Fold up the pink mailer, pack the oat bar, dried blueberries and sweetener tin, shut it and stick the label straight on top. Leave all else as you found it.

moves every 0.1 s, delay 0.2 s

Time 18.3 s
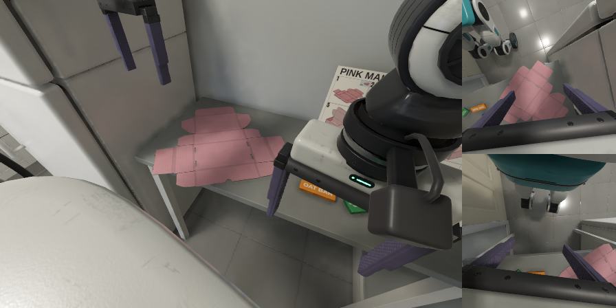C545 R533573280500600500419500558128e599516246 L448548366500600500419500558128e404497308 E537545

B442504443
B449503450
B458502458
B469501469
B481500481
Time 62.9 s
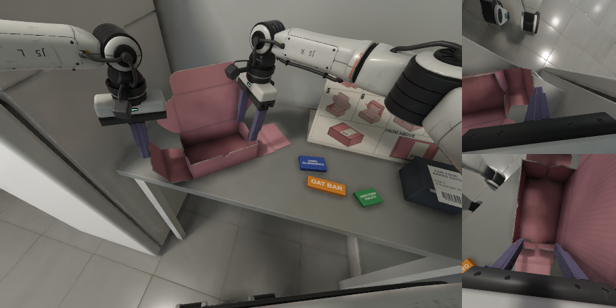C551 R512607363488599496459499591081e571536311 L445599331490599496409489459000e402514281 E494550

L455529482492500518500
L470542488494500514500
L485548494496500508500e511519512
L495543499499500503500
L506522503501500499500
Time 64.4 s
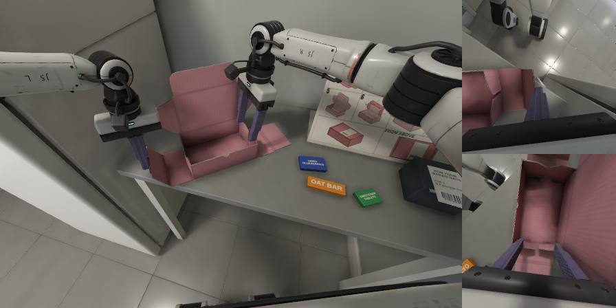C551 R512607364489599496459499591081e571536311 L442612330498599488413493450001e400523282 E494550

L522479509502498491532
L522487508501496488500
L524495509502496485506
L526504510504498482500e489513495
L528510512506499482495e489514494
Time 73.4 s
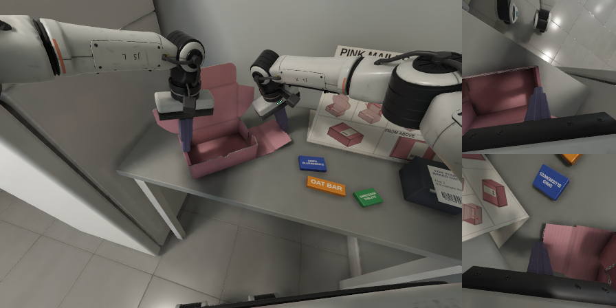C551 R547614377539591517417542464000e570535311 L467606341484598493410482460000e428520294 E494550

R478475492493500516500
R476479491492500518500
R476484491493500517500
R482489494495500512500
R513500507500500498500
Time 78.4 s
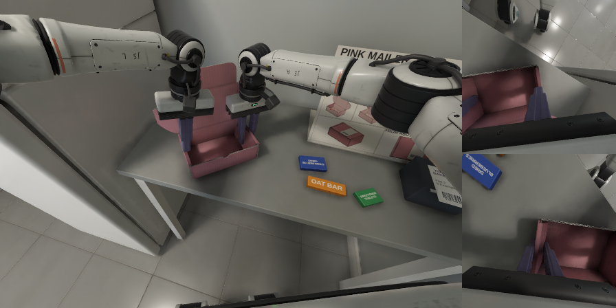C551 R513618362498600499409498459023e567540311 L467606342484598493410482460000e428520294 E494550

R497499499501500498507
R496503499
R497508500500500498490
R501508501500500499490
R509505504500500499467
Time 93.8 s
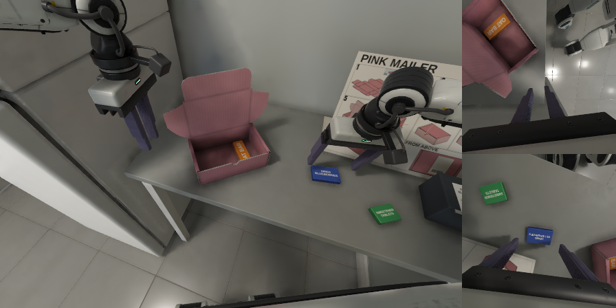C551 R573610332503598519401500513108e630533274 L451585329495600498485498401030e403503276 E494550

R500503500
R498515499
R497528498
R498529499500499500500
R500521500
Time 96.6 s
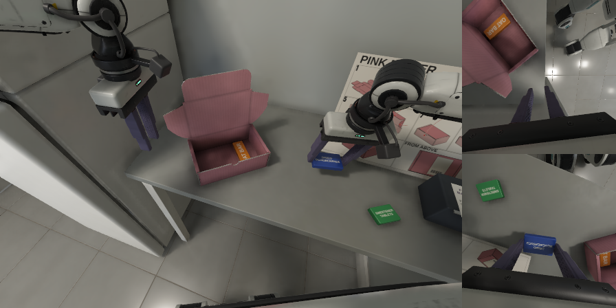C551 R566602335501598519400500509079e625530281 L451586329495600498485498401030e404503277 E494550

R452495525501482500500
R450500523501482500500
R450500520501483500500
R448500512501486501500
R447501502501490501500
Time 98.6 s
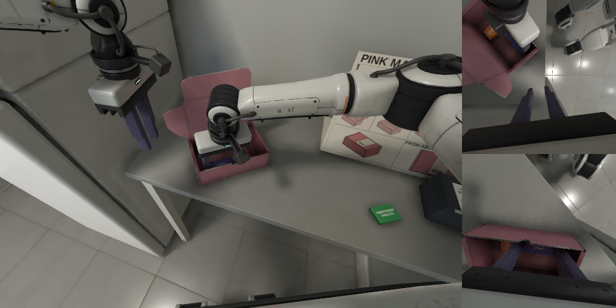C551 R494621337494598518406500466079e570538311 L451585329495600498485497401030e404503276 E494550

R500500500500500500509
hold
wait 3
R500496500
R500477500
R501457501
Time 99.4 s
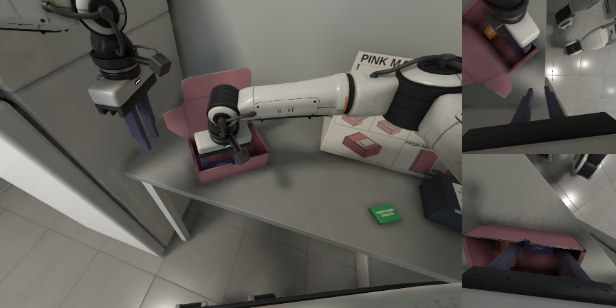C551 R494620337494598518406500466088e570538311 L451585328495600498485497401030e404503276 E494550

R508450503
R517454505
R532469511
R544485515
R550495518
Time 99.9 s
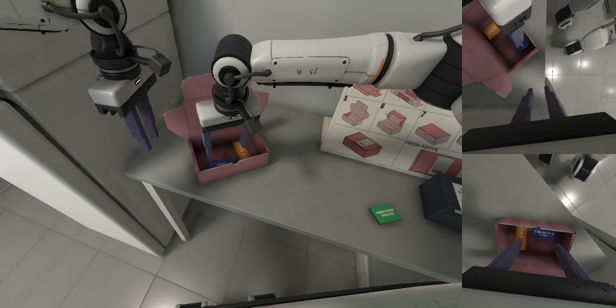C551 R501598339493598519406500466088e579527309 L451585329495600498485498401030e404503276 E494550

R551498517
R552500513
R553501507500501500500
R552500496500502500500e539500477
R549500484500502499500e539498473
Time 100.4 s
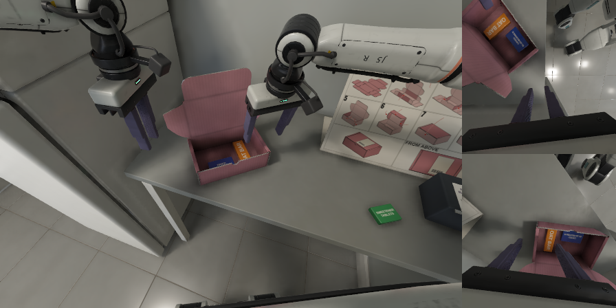C551 R529597348493598518406499467088e601528301 L451585328495600498485498401030e404503276 E494550

R546500475500503499500e540499468
R545500471499503499500
R544500469499503499500
R544500468499504500500
R544500468499504500500
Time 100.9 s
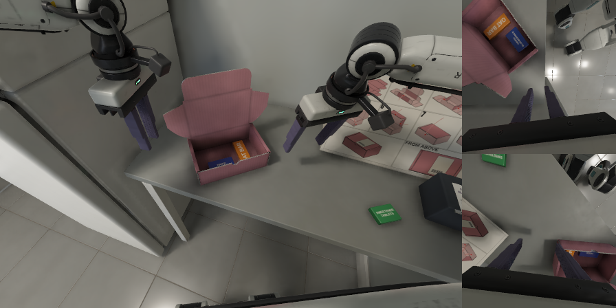C551 R555597335494598519404500471088e623529283 L451585328495600498485497401030e404503276 E494550

R544501468499503499503
R544501468499503499500
R544503469500503500500
R543508469500502500500
R542514470499502499500
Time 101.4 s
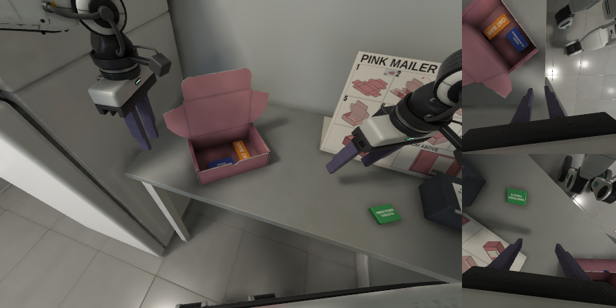C551 R579597318495598519403499477091e638533255 L451585328495600498485497401030e404503276 E494550

R539520472
R536524474e500509451
R530522478
R523516484
R513509491
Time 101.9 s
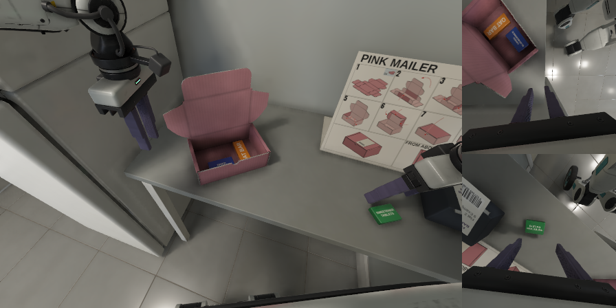C551 R599607305495598519402500479091e641538227 L451585329495600498485497401030e403503276 E494550

R504503497
hold
hold
R498515498
R497529497
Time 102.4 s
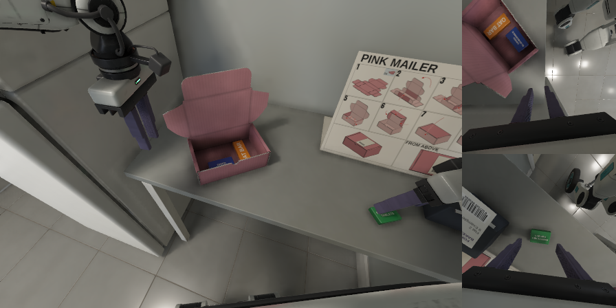C551 R603610302496598519402500479091e641538223 L451585329495600498485498401030e404503276 E494550

R498528498
R499520499
R500511500
hold
R500500500
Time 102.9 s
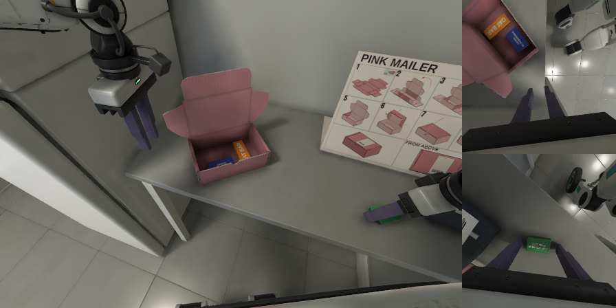C551 R602622301496598519402500479091e641537226 L451585329495600498485498401030e404503276 E494550

R499500500500500500460
R500500500500500500460
R500500500500500500460
hold
R500500500500500500460
R500500500500500500490
R500500500500500500490
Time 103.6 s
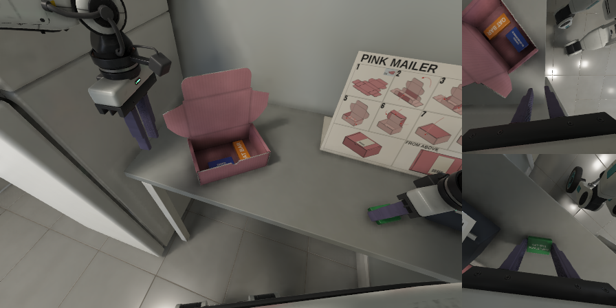C551 R602622301496598519402500479061e641537226 L451585329495600498485497401030e404503276 E494550

R500500500500500500490
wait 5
R494482504
R488464509e500504509
R482455513e502504517
R479454516
R471463521500499500500
R463474527500498500500
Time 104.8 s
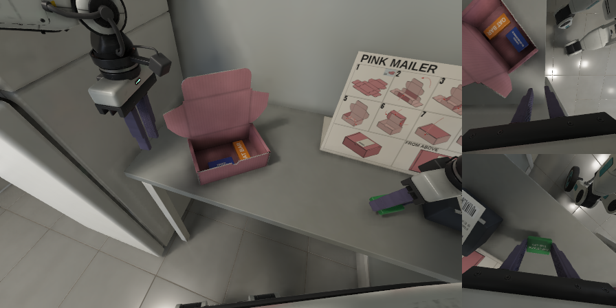C551 R596607305496598519402500479061e641537232 L451585329495600498485498401030e404503276 E494550

R458487532500497500500
R455495534500497501500
R454499534500497501500
R455500533501497501500e476490555
R455500533501497500500e473489551
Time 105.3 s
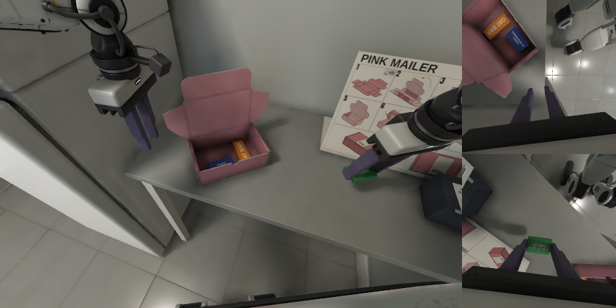C551 R575597321495598518403500475061e635532265 L451585328495600498485498401030e404503276 E494550

R455499534501497500500e469490548
R455499534501497501500
R455499534501497501500
R455500532
R454500530501498500500
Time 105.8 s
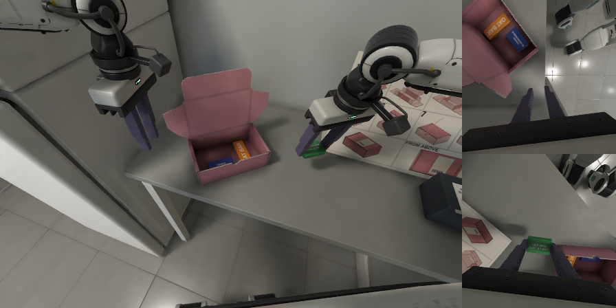C551 R550597338494598518405500470061e616527290 L451585328495600498485498401030e404503276 E494550

R451500524501498500500
R448501517501498501500
R446502509
R445502504
R444502501e452498515
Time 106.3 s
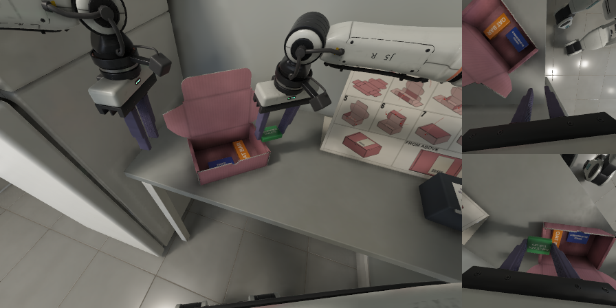C551 R522597350494598517406500466061e591528306 L451585328495600498485498401030e404503276 E494550

R445505500e450499512
R450514500
R458525500
R474537500
R489544501
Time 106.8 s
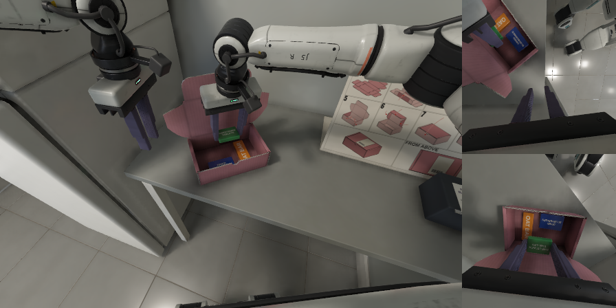C551 R493602350494598518406500466061e565530311 L451585329495600498485498401030e404503276 E494550

R499539501
R501528500
R501515500500500500500
hold
hold
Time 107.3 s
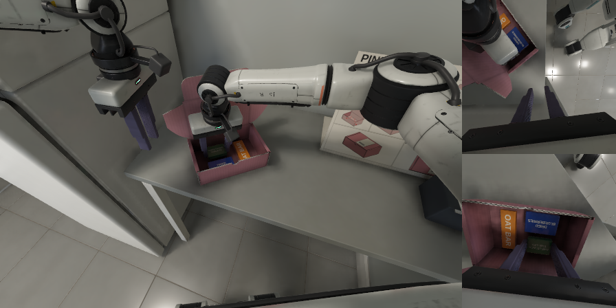C551 R488620349493598518406500466061e562539311 L451585328495600498485498401030e404503276 E494550

hold
R500499500500500500510
R500500500500500500509
hold
hold
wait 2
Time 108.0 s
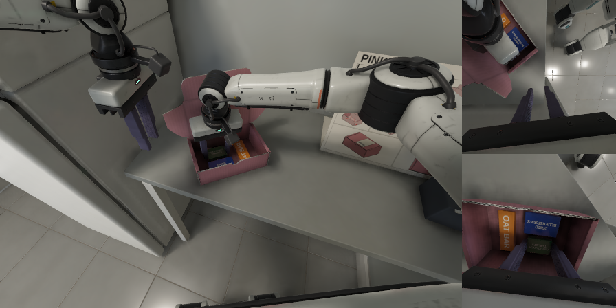C551 R489621350493598518406500466070e562539311 L451585329495600498485497401030e404503276 E494550

R501487500
R504465499
R513452498
R525454496
R535459495
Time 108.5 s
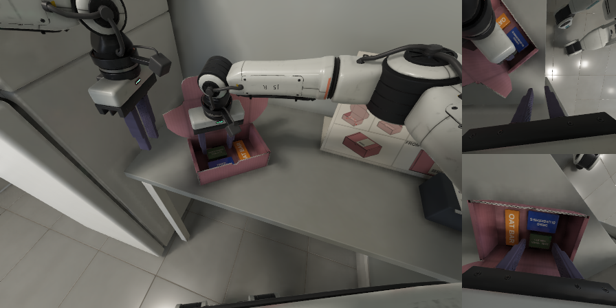C551 R491608349493598518406500466070e566533311 L451585329495600498485497401030e404503276 E494550

R540462494499502500500
R540464496499511501497
R538467502498525504500
R534471506497536506500
R530476509496542507500
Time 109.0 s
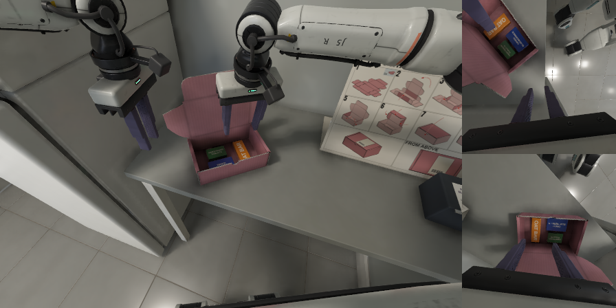C551 R511588348493598519401496484070e585523307 L451585329495600498485498401030e404503276 E494550

R527478510496543507496e514488492 L507491500501496500512
R526479510497543507500 L520474501504488499500
R526479510497544507500 L530462501506482499524
R525480512496544508500 L533459501507480499500
R518483519495539506500 L532461502507481499515
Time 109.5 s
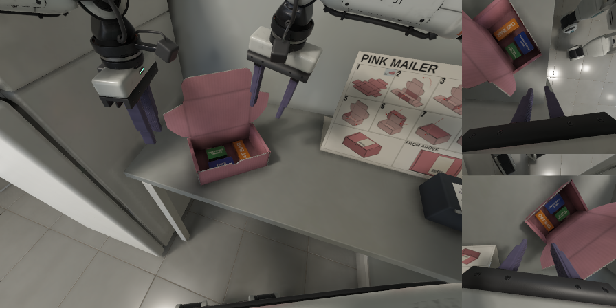C551 R526575354494598517422485561063e593517303 L458576329496600503500503400051e408497276 E494550

R508488530493532502500 L530462504506482498500e524477495
R499494534491523499503 L526467509504485498507
R494500531492513498500 L520477519502490499500
R491502526494506498500 L516485526501493499500
R493502519496502498500 L513490534500496499504
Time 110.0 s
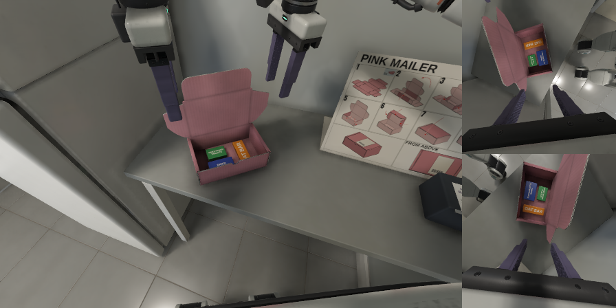C551 R530569368498600505464494593066e578515307 L473557334495599511530512405073e421488276 E494550

L510493543499499499500
L509496545498500499503
R500501501 L508497540
L505498527500500500500
L501499512
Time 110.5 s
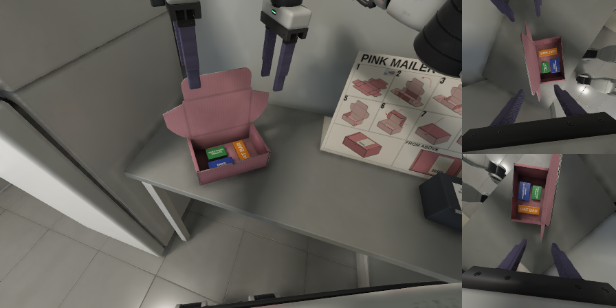C551 R528570373499600502466498594066e567516308 L479553355497600507534508406080e441497286 E494550

R500500500
hold
hold
hold
R499512503497500499494 L500509501
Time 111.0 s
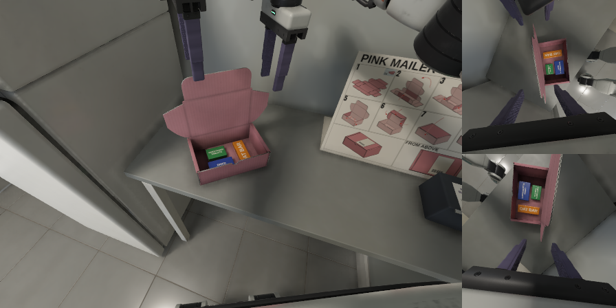C551 R528570373500600502466498594066e567516309 L479553358497600508534508406080e445500288 E494550

R498523507494500498500 L500518502
R497527506494500498480 L499522502500500500490
R498525503496500498500 L499521501
R501518501500500499479 L501516499500500500470
R501509499504500501500 L502510497
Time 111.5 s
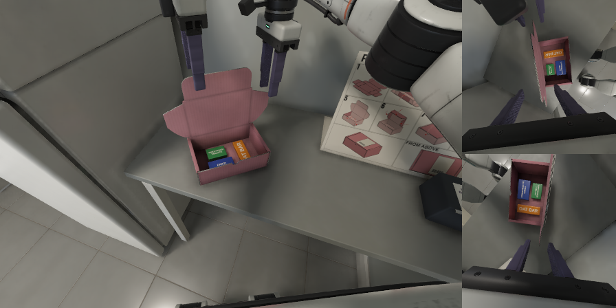C551 R527580375502600494466507594046e552523309 L479561358497600508534509406072e443502289 E494550

R503503496506500502500 L502505496
R502501494507500503500 L502504495
R501501494507500503500 L501504496
R501502494506500503474 L501504496500500500476
R501501496504500502500 L502503494504500501500e491488494
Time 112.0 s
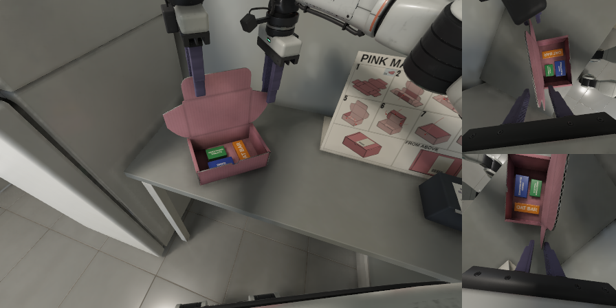C551 R528583373499600504466496594026e573522309 L480565357497600508534509406050e440502289 E494550

R500500498502500501500 L503502490510500503478
R500500499 L503501489514500504500
L502501493514500504500
L502502495519500507497
L502503494527500510500
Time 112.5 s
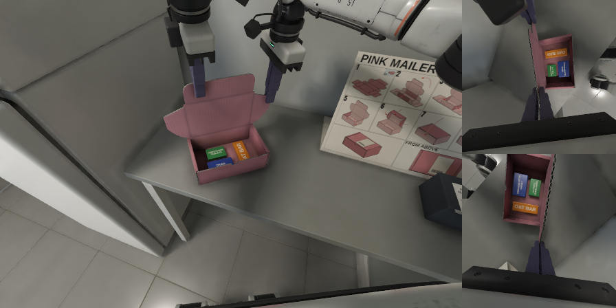C551 R528584371497600509466491594002e578522309 L481567353492597524533525409005e435495284 E494550

L502504493533500511504
L502506493534499512500
L501508493534499512500e550491490
L500510494533499512522e546515509
L501508496525500508500e532523516
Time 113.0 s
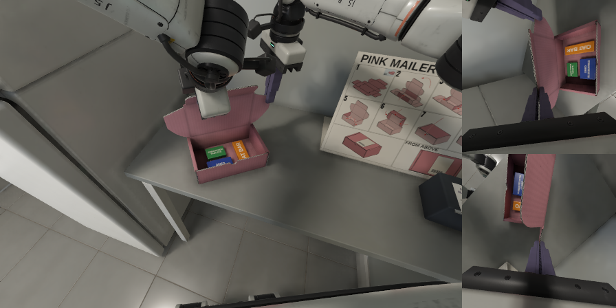C551 R528584372497600509466490594002e578522309 L482569349473561574520579442005e449479273 E494550

L502504498512500503500e515515510
L502507497e502511509
L502515493e498516513
L502520493e497519515
L501518496e497518514
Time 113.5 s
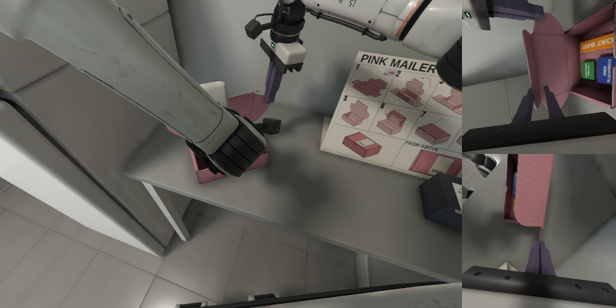C551 R528584372497600509466491594002e579522309 L483572347470540587514592463028e457488279 E494550

L501515498e497513510
L500510500
L500502500495500499500e489501503
L500493499492500498514e475498503
L500487497484499495500e461493499
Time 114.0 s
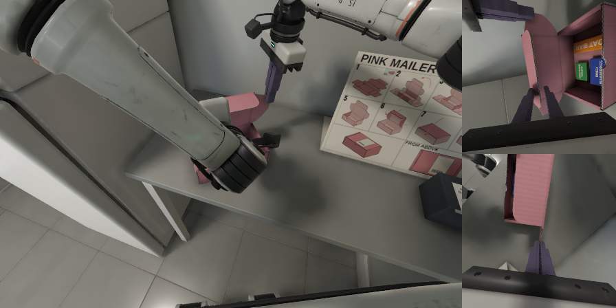C551 R528584372497600509466491594002e578522309 L483576346470541586514591462028e455492282 E494550

L501485494475499492519e452489494
L491485488474500491500
L473488481480500493507
L461493481481500494500
L460496487479500493505
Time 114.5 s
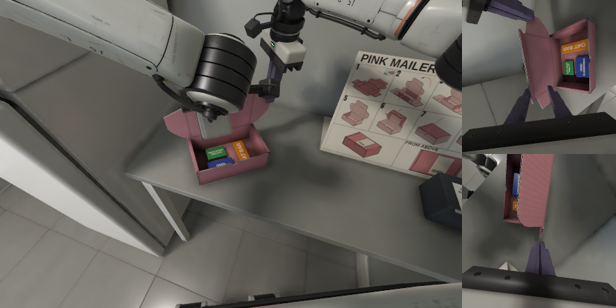C551 R528584372497600508466491594002e578522309 L478569340477572565524569432052e429487278 E494550

L466500499476500492500
L474505511473500492503
L480507517473500492500
L484507517476499493500
L489513514483500495500
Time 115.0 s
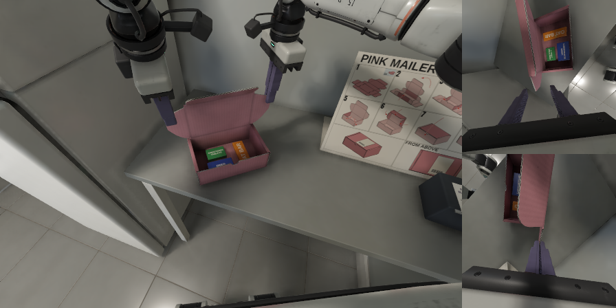C551 R528584371497600508466491594002e578522309 L462569341491596527532528410060e410496276 E494550

L494524511491500497486
L497529508496500499500
L498526506498500500466
L499518504
L499511502500500500467
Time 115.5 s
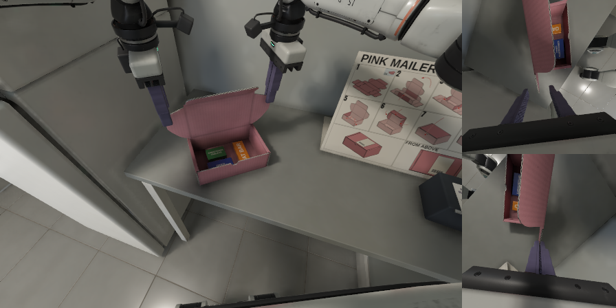C551 R528584371497600508466491594002e578522309 L459581346497600508533508406033e413506283 E494550

L500505501
hold
L500501500
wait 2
R500500499500504500500 L501501499501496499500
R501500496500510501500 L502501496501490499500e499494497
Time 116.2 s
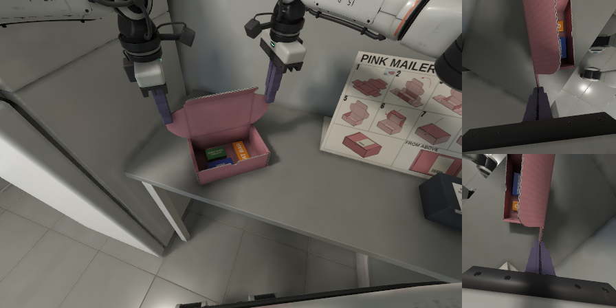C551 R528584371497600508466491594002e578522309 L458584347497600508533508406002e413508284 E494550

R502501489500523503500 L505502491502477498500e499491496
R502502483501535504500 L509503486503465497500e499488494
R499503479501543506500 L514504484504457496500
R496504477501547507500e521495492 L518504483505453495500
R492505477502548509500 L521505485507451494500
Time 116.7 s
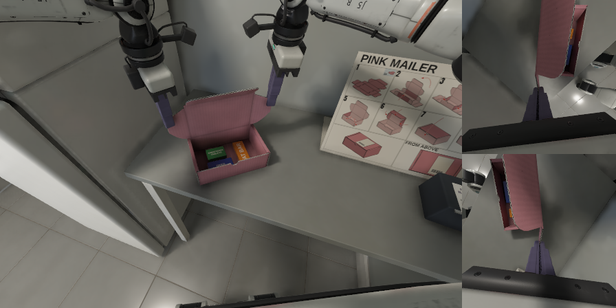C551 R529584366497599511506489599002e587522306 L461584342496599511568511427002e412503282 E494550

R489505478503548510500 L523506488508452494500
R486506479503547512500 L523506491509454493500
R485506482504544513500 L523508494511456492500
R487508485507536514500 L520509494514464493500
R491510487511527514500 L516511493517474496500
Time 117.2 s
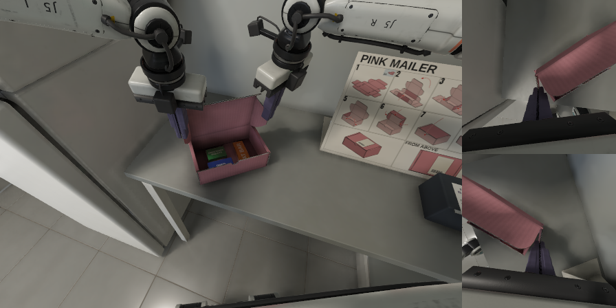C551 R524587354492597522583494556002e596521303 L472587336492597522599506509002e421494281 E494550

R497515488516515512500 L511515492520485500500e538480494
R502518489520506509500 L507519490523494504500e547483494
R504519490521499507500 L502520489522500508500e547497500
R504519492521496504500e520522488 L499520490520504510500e539515511
R504518495520495502500e514523491 L498519493517505511500e529529519
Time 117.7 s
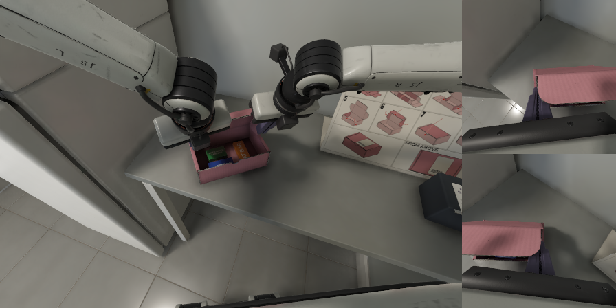C551 R522595348482583553596505526002e608528297 L478594332481583553591495541002e442487279 E494550

R504515498518495500500 L499517495515505510518e522535521
R502509499511496500500 L500511497509503506500e513524513
Le503509505
hold
hold
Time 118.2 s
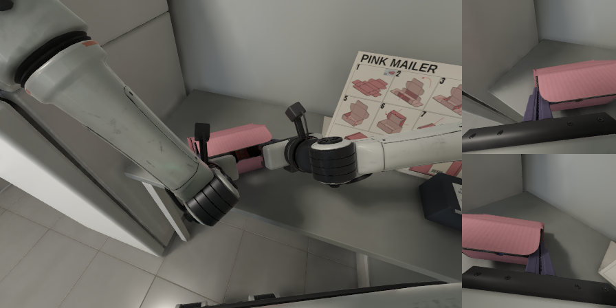C551 R524602345474563573594500534002e613537293 L478602329474562574594500533002e453498286 E494550

hold
hold
hold
hold
hold
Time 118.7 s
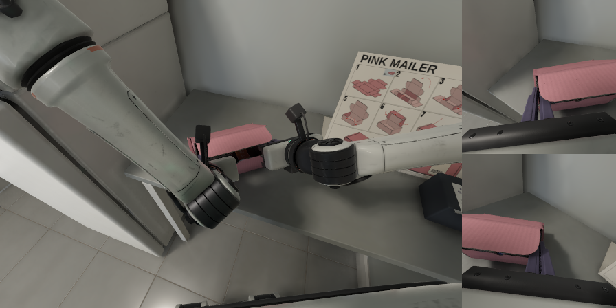C551 R524602345474563573594500534002e613537293 L478602329474563573594500533016e453498287 E494550

L500499499
L503495491e495502502
L505491483e492506504
L505491480e491508505
L500491482499500500507e487506504
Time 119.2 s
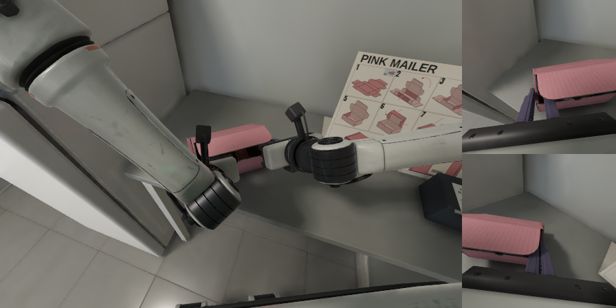C551 R524602345474563573594499535002e613537293 L479601326474563573594500533020e450500287 E494550

L483489485491503501500
L469483487483508503520
L478471492481518510500
L496462498482527518507
L509465504484533522500
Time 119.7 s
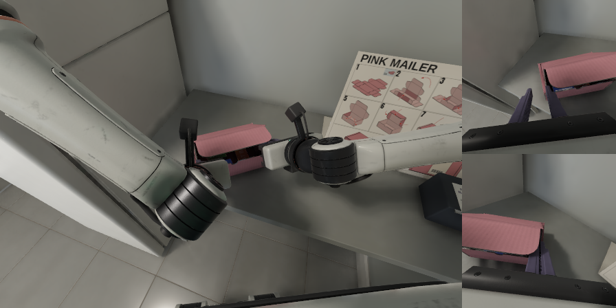C551 R524602345474563573594499535002e613537293 L472593317478574564597509524040e429491281 E494550

L514474507486536523506
L514481509487537523500
L515483510488537523506
L516485510488537522500e507497499
L518486510489536521503
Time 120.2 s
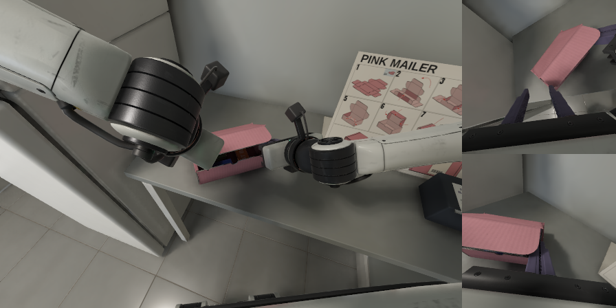C551 R524602345474563573594499534002e613537293 L477578320483583553579544457059e425484273 E494550

L524490512491529517500
L530497514494521513500
L537505516497511507500
L538512516499504502500
L526518512
